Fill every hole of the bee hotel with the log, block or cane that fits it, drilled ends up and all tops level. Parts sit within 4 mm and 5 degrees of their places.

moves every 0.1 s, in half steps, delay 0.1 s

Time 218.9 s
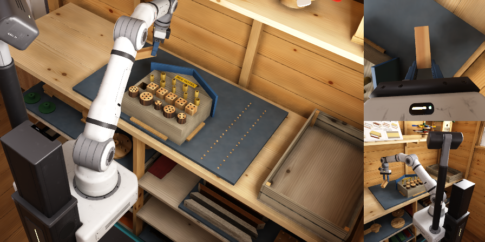C546 R493772614483598489500511599033e476694535

R495454446492512467500
R495454446492514467500
R497454447490514466500
R498454445490512466500
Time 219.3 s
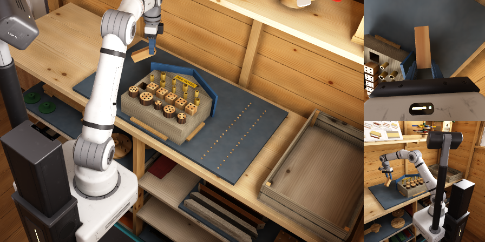C546 R493763604504599484511515598033e468683524

R496456445492512467500
R493458446492512467500
R495462446492512467500
R495466446492514467500
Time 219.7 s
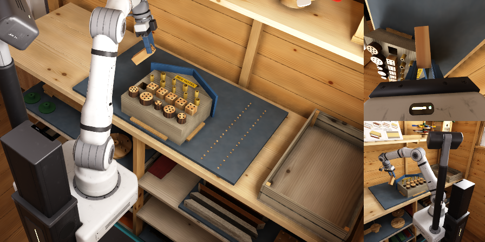C546 R492752590530592476526516595033e461675515

R496466445490514466500
R496464445490512466500
R493464446492512467500
R493464446492514467500
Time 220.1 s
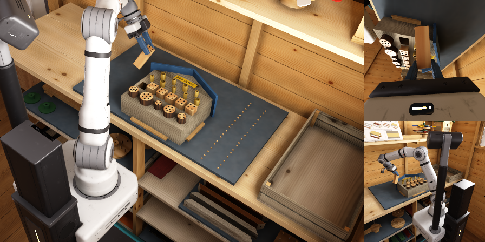C546 R491744579550580467538514591033e456672509

R493466446492514467500
R493468446491512469500
R493470446491512469500
R492478447491512469500
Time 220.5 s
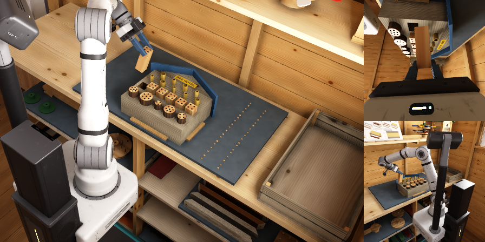C546 R490737566564563457550508587033e452669503

R492502456492512471500
R493524463494510477500
R498542477495506487500
R498548490498502495500
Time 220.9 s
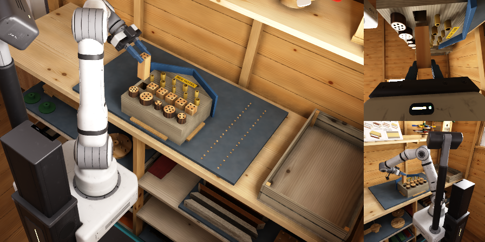C546 R488739557572547449557502582033e450669503

R499534497
hold
hold
hold
